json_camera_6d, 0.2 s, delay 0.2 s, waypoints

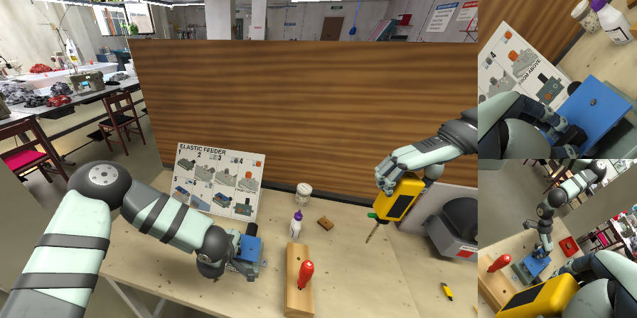R 319 63 382, 0 82 57, -99 -7 11, 35, tips 15 10 105, 20 57 105, 4 58 105, -9 58 102. L -12 288 606, 7 73 68, -22 68 -70, 9, tips 13 -27 105, 21 -47 106, 5 -49 105, -8 -36 47. Base. Camera 673, 0 -83 -56
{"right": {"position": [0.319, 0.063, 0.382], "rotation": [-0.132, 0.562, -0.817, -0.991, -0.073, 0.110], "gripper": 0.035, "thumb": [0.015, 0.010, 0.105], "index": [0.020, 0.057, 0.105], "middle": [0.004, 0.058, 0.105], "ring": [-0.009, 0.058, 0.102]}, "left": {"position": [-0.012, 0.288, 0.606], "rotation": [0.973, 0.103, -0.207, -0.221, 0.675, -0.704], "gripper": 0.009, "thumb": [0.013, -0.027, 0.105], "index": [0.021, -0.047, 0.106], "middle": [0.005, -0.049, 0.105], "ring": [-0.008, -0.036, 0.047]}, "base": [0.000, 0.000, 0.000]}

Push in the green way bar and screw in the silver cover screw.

{"right": {"position": [0.319, 0.062, 0.381], "rotation": [-0.140, 0.562, -0.815, -0.990, -0.079, 0.116], "gripper": 0.020, "thumb": [0.018, 0.056, 0.088], "index": [0.017, 0.033, 0.094], "middle": [0.005, 0.044, 0.099], "ring": [-0.009, 0.053, 0.101]}, "left": {"position": [-0.013, 0.288, 0.605], "rotation": [0.973, 0.103, -0.207, -0.221, 0.676, -0.703], "gripper": 0.014, "thumb": [0.013, -0.023, 0.105], "index": [0.021, -0.051, 0.106], "middle": [0.005, -0.052, 0.105], "ring": [-0.008, -0.035, 0.048]}, "base": [0.000, 0.000, 0.000]}
